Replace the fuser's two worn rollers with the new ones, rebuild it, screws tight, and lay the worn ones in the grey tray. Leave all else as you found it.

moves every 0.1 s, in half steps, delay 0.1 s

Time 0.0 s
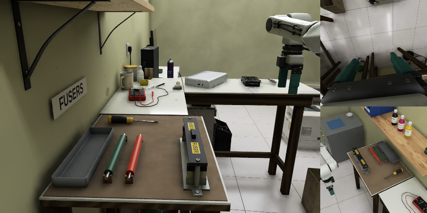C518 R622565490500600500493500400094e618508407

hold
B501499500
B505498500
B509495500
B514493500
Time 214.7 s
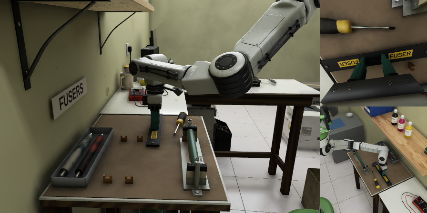C518 R499598485500600501495501400043e549536419

R503448489
R507438469
R511436447
R516444426e528474439
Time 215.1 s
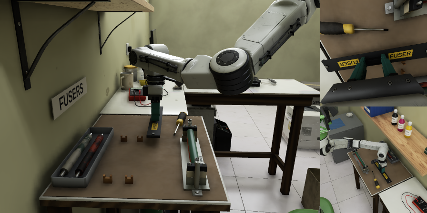C518 R500588482500600500495500400043e549533415

R520456410e541476432
R525468403e552482433
R529474402e559484434
R535480405
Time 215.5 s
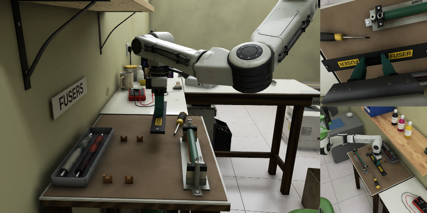C518 R504579465500600501495501400043e557528401

R540486405
R545492407
R546496411
R543500422
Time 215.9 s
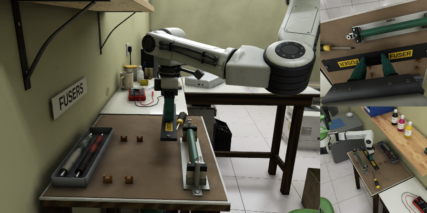C518 R512576445500600501495501400043e573527389

R536500436e561488468
R527500453
R518500467
R509500483
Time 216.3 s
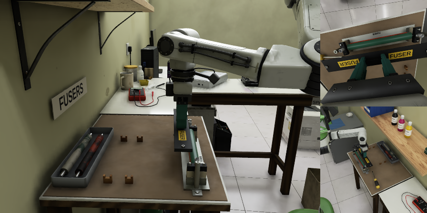C518 R519576431500600501495501400043e586525382

hold
hold
R512502495
R523504490500498500500
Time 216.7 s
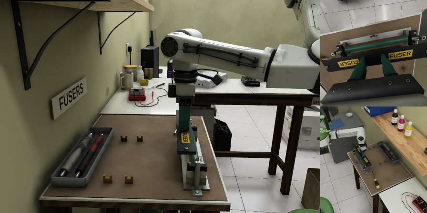C518 R520576429500600501495501400043e588525382

R529508490
R529510490
R520510492
R510510496
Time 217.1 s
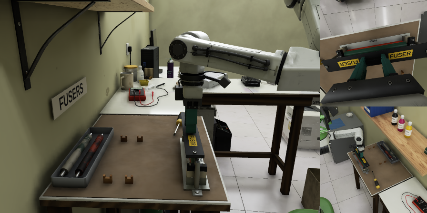C518 R526578426500600501496501400043e595526381

R503510497
R501506499
R500504503
R500502506
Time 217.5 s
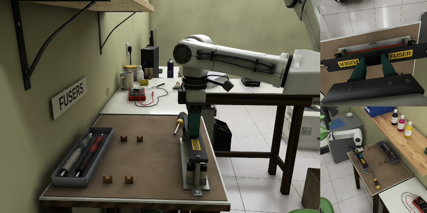C518 R527580426500600501496501400043e597527381

R497502503
R497500500
R497500497
R500498494
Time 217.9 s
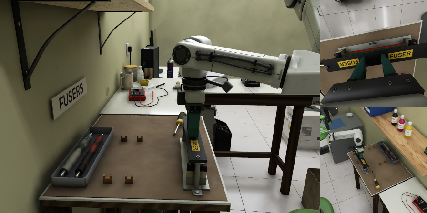C518 R527580426500600501496501400043e596527381

R503498494
R504498496
R506500500
R504500502
